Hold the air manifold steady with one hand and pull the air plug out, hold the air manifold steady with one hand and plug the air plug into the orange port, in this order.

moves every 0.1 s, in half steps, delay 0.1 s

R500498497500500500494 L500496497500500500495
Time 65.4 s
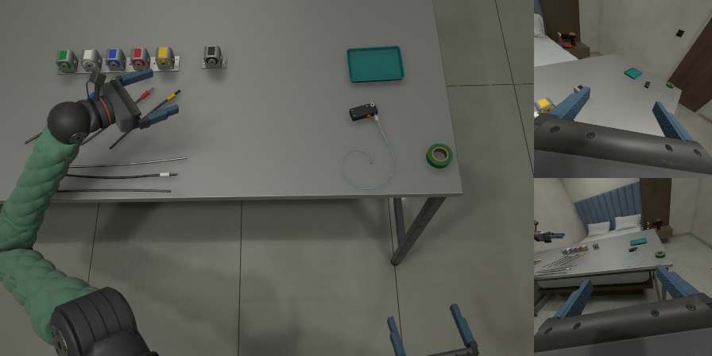C566 R557753295482522596598500518110e566841167 L428749419580529552555497417110e313827346

R500498507 L498500501504500509500
R498498521499500498487 L495504506511500522491
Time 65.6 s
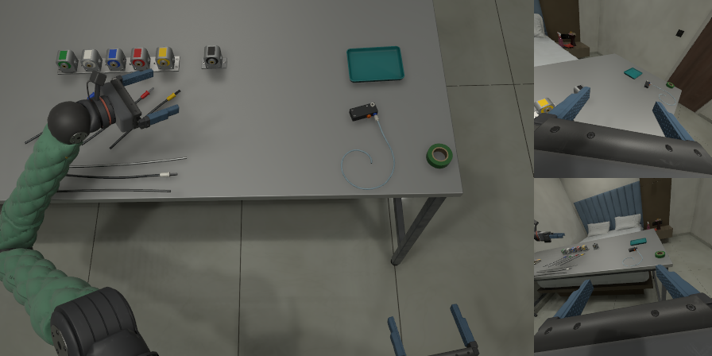C566 R558753296482522596598501518105e567841168 L428750420579530553556500417105e312825346

R499500536497500500500 L495508511514500529500
R499502550494500499494 L495512514515498531496
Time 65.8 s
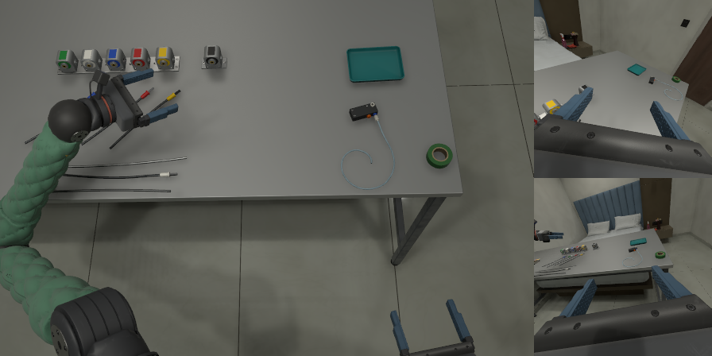C566 R557753300482523596598500518097e568840172 L428751421576536555555510417101e310821348

R500504562493498497500 L495512516515498531500
R499506567493498497493 L495512516513500532495
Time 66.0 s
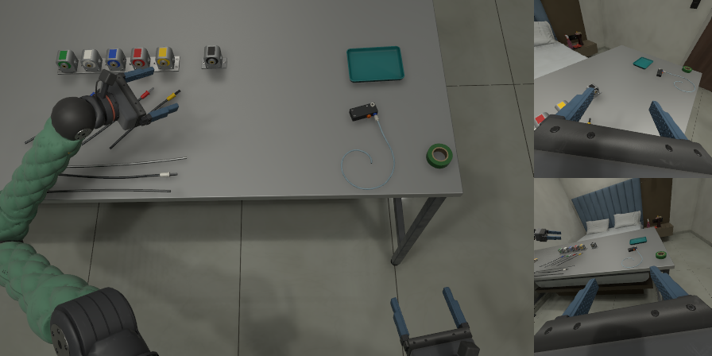C566 R558754307482526595598500519091e570839178 L427753423571541557554521418097e308817350

R501508573492500499500 L496514518515500534500e479446522
R501510576490500497494 L498516521515498534496
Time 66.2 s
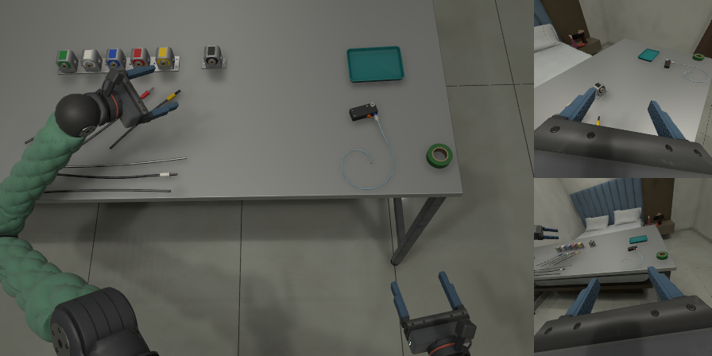C566 R558755316481529594598500519084e572837185 L427755426565547560550533420092e306812352

R501514576488498497500 L501518522513498532500
R500516574488498497494e510480572 L504520522513500532496
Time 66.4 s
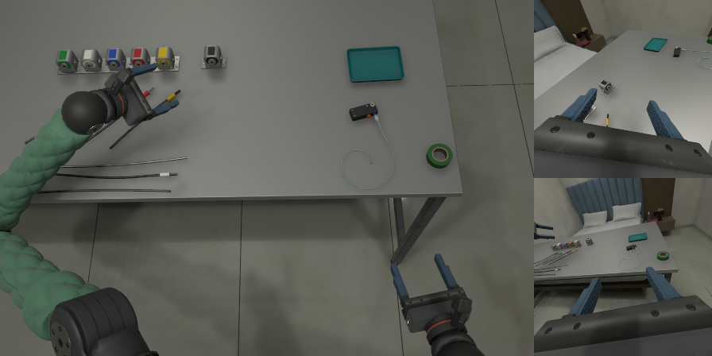C566 R558757324481533592598500520078e574834192 L427757429559551563546543422088e304807354

R501516576488500497500 L509522526513500532500
R501518576488500497493 L512524531512498533495
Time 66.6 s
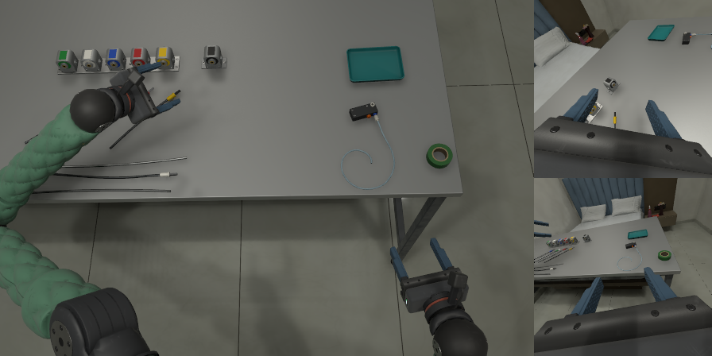C566 R558759334481538591598500521072e575832200 L428760432552555565540552425084e303801357

R502518575488498497500 L525528531510498535500
R501520576485498496494 L542534534509498533496
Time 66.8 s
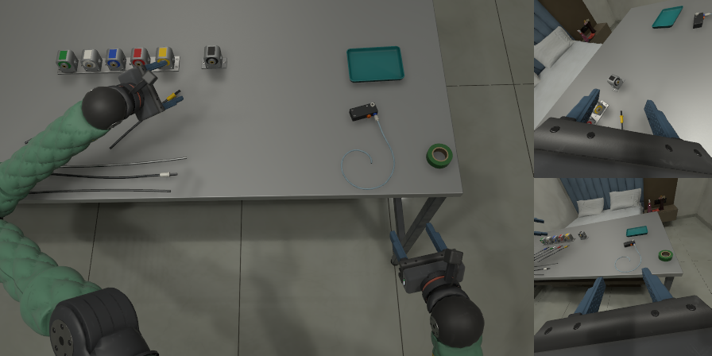C566 R558762342480542588598500522065e576829207 L429762434547557567536557426079e303798360

R498490477503502500500 L497500500500500500500
R497480441511502502500
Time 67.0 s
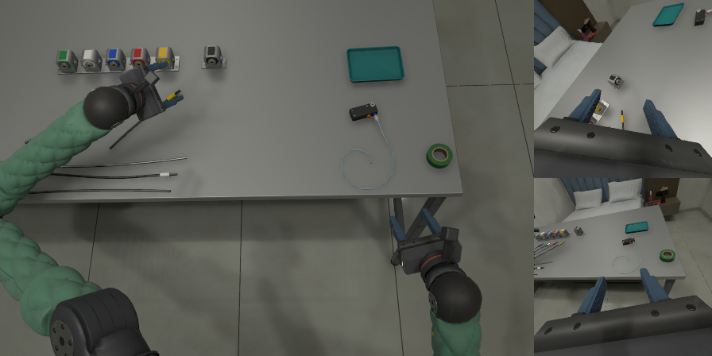C566 R558762343481543588598500521059e577828207 L429763434547557567536557426075e303798360

hold
R497498502 L498500501
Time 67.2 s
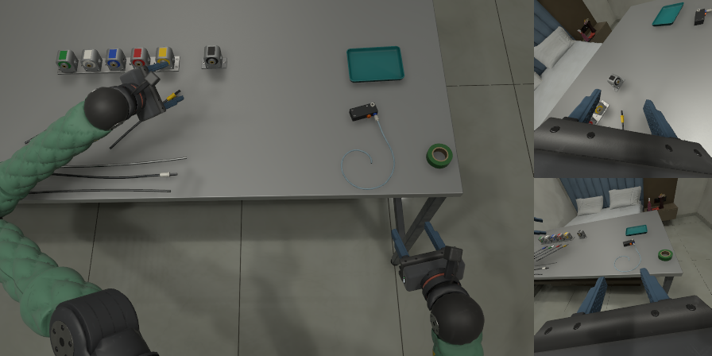C566 R558761339481541589598499521059e576829205 L429762434547557567536558426075e303798360

hold
R501494494 L501492494
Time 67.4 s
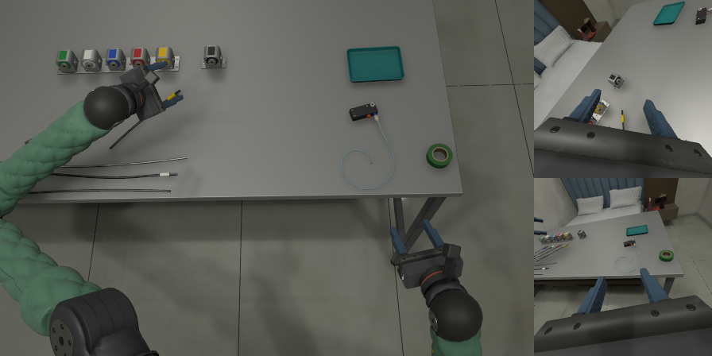C566 R558761340481541589598500521059e576829205 L429763435547557567536557426075e303798360

R501482492e496492505 L501480494e502482506
R501468494e495476506 L500466497e502464506
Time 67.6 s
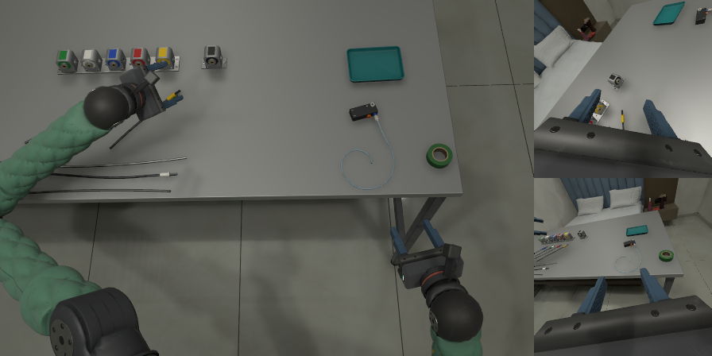C566 R558760340481541589598500521059e576829205 L429761434547557567536557426075e303797360

R499456498e499460506 L499454498e502456506
R499448498e502454506 L498448497e504454509
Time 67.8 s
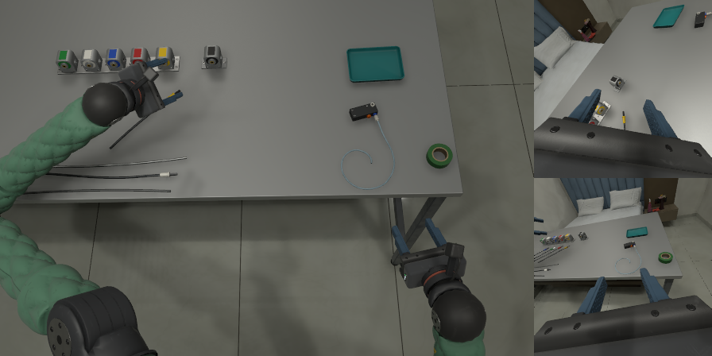C566 R558755340481541589598500521059e576824206 L429757435547557567536557426075e304792361

R499450496e502456506 L499450496e504454509
R499454496e499460506 L500452497e503456508
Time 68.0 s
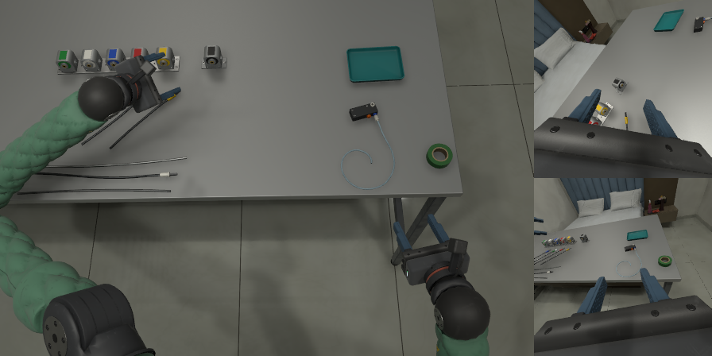C566 R558750340481541589598500521059e577819206 L429752434547557567536557426075e304788361

R500458497e498462504 L500456497e501456504
R500468497e494466499 L499466496e499460498
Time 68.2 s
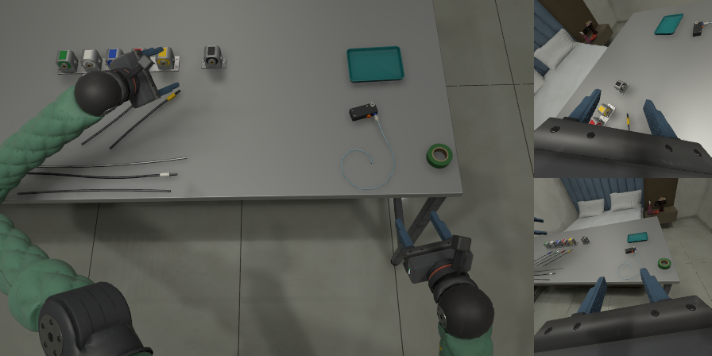C566 R558745340481541589598500521059e577815206 L429747434547557567536557426075e304783361

R499484496e492482496 L498482497e498474497
Re496494501
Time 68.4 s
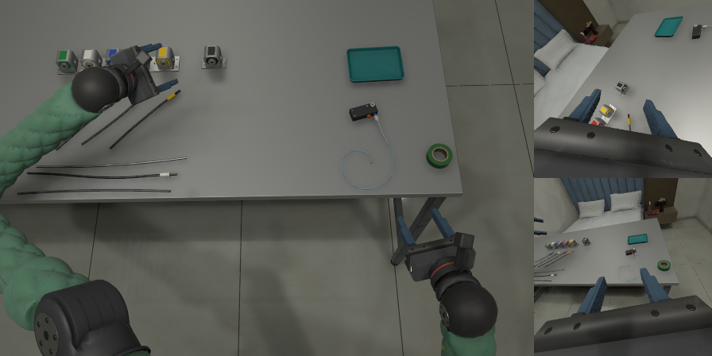C566 R558743339481541589598500521059e576812205 L429745434547557567536557426075e303780360

R499498498
hold
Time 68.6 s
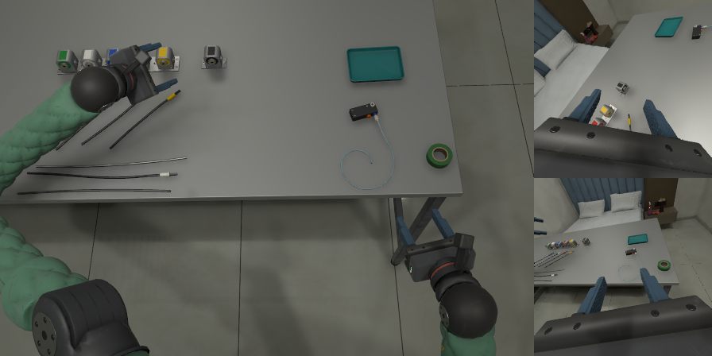C566 R558744340481541589598500521059e576813205 L429745434547557567536557426075e303780360

hold
R499496513500500500497 L519498496497500500497
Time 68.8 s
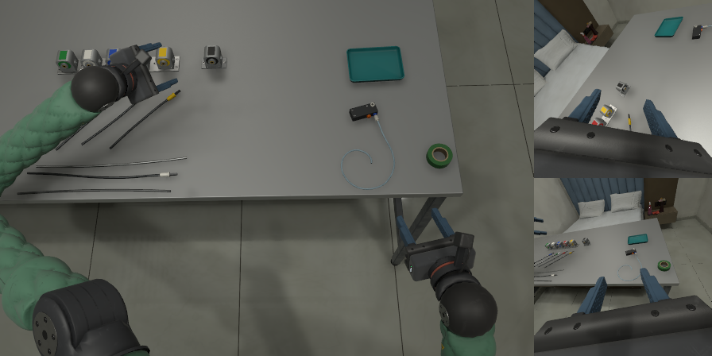C566 R558744340481541589598500521059e576813205 L429745435547557567536557426075e303780360

R499500533497500500500 L544500495497500500496
R501508549494500499500 L565506497494502499500
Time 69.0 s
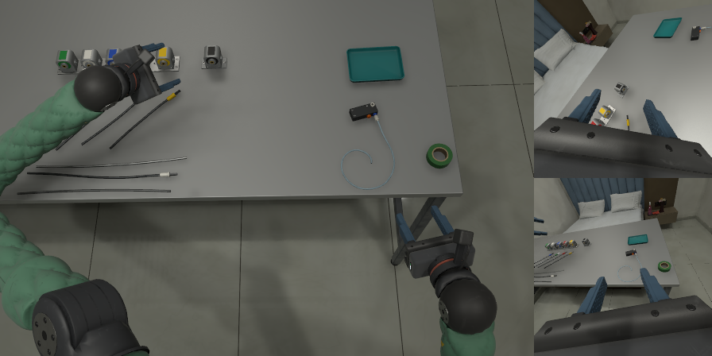C566 R558744343481542589598500521056e576811208 L434745434547558567536556426071e305778364

R501514559494500499494 L579512497490504497500
R499518567493498497500 L590518494488504494500e533442565
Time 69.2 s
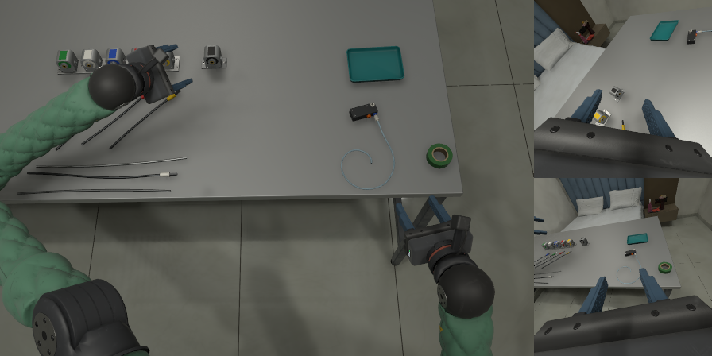C566 R558746350481544588598500521050e576810213 L442747435548560564535553423071e308773371

R500526574490498497497 L595522491487504492496e535434566
R500530574488500497500 L597528491485506493500
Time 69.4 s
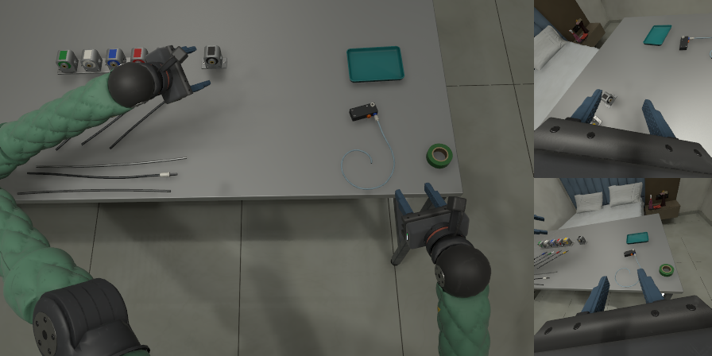C566 R559749359480548586597500522047e576808220 L453750434551562560536548420067e312766378

R501536573488500497497 L597534491484506495500
R501540573488498497500 L597536491483506493500
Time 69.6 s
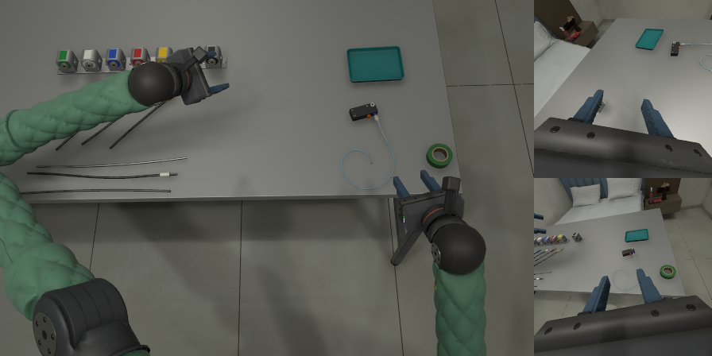C566 R559753368481552583597500523044e575805226 L464755433553565555535542416067e317759385

R501542573488498497497e486482562 L595538491481506491496
R502542570486498495500e485482561 L592540490480506492500
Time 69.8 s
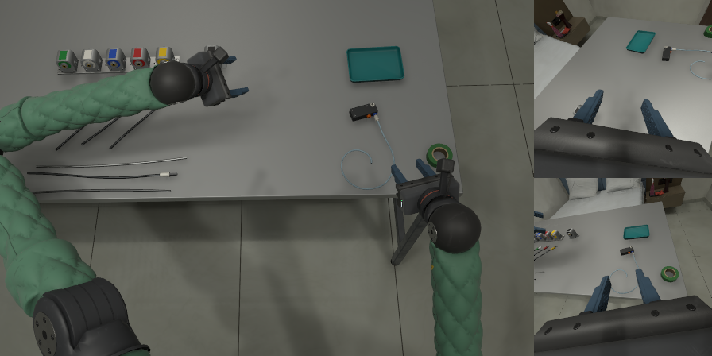C566 R559758376481557580597500524041e574803232 L474759433556567549534535413063e322752391

R499546570486498495497 L593542492480508492500
R501546566486500498500 L590542491481506491500
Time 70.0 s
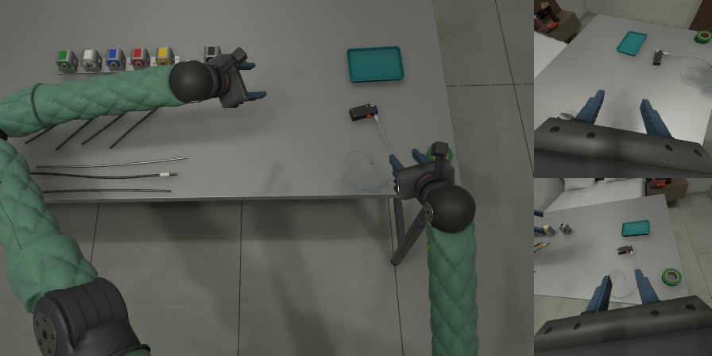C566 R559764385481561577597500525038e573801238 L485765432559569542533528410063e328743397

R501548566488500497497 L590544491481506491496
R500548564486498495500 L590546491483506493500
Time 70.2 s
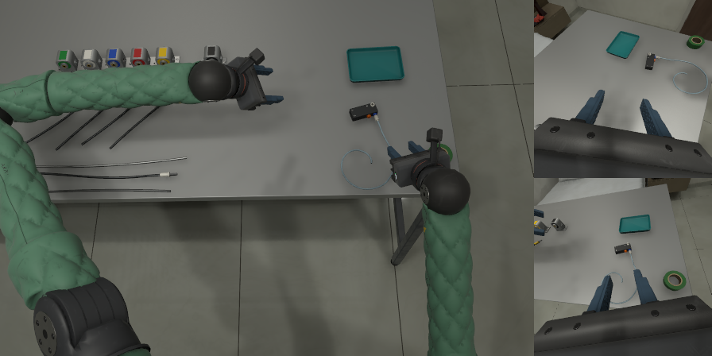C566 R559770392481565573597500525035e572798244 L495770432561570536532520407059e335733403

R500552564486498495500 L590548491483506493500e588410550
R500552564488500497500 L589550493484506492500e596416544
